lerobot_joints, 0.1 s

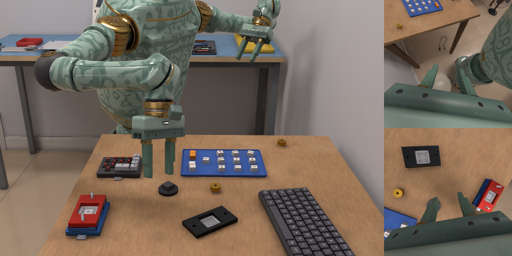R joints 84 77 -61 94 -147 110 -5, 542 -544 85, 17 -26 -95, -28 -94 21, 46. L joints 76 62 -41 134 -96 94 -56, 399 147 177, -7 -64 -76, -99 10 0, 47. Torso joints 159. Base. Camera 1041 -1162 531, -51 76 -40, 83 55 0
{"right_j1.pos": 83.6, "right_j2.pos": 76.9, "right_j3.pos": -61.2, "right_j4.pos": 94.2, "right_j5.pos": -147.5, "right_j6.pos": 109.6, "right_j7.pos": -5.0, "right_grip.pos": 42, "left_j1.pos": 75.5, "left_j2.pos": 62.2, "left_j3.pos": -41.0, "left_j4.pos": 133.8, "left_j5.pos": -95.8, "left_j6.pos": 93.9, "left_j7.pos": -55.9, "left_grip.pos": 43, "t1.pos": 159.4, "forward.pos": 0.0, "left.pos": 0.0, "turn_left.pos": 0.0}

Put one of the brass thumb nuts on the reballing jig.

{"right_j1.pos": 89.2, "right_j2.pos": 67.5, "right_j3.pos": -64.5, "right_j4.pos": 85.4, "right_j5.pos": -145.6, "right_j6.pos": 116.3, "right_j7.pos": -24.5, "right_grip.pos": 42, "left_j1.pos": 75.5, "left_j2.pos": 62.2, "left_j3.pos": -41.0, "left_j4.pos": 133.7, "left_j5.pos": -95.8, "left_j6.pos": 93.8, "left_j7.pos": -56.0, "left_grip.pos": 43, "t1.pos": 159.4, "forward.pos": 0.1, "left.pos": 0.0, "turn_left.pos": 0.0}
